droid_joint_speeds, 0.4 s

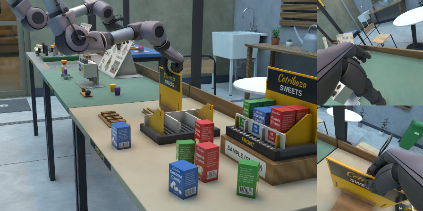R joints 12 14 88 15 -59 27, 569 -351 174, 11 29 -95, 93 -37 0, 0, tips 15 41 122, 21 56 124, 5 56 124, -11 40 61, -27 38 56. L joints 32 -13 74 147 64 -139, 687 99 252, 23 -4 -97, -83 -54 -17, 96, tips 15 12 123, 26 -105 124, 5 -106 125, -16 -106 122, -40 -102 103. Torso joints 652. Base. Camera -611 -1487 460, 68 69 -25, 71 -70 1

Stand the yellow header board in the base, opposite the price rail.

[0.02, 0.06, 0.28, 0.01, -0.29, 0.10, 1.00, 0.000, 0.004, -0.001, -0.001, -0.006, -0.002, 0.000, -0.006, 0.000, 0.000, 0.001, -0.007, 0.000, 0.003, -0.006, 0.00, 0.00, 0.00, 0.00, 0.00, 0.00, 0.00, 0.000, 0.000, 0.000, 0.000, 0.000, 0.000, 0.000, 0.000, 0.000, 0.000, 0.000, 0.000, 0.000, 0.000, 0.000, 0.000, 0.000, 0.000, 0.000]
